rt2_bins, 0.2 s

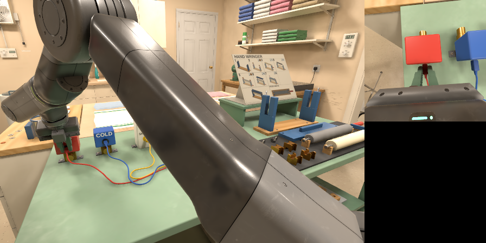R 658 486 953, 40 10 -91, 25 -97 0, 13. Camera -8 189 1260, 93 -17 -33, -18 -98 0

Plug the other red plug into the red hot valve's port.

0 128 128 128 128 128 128 181
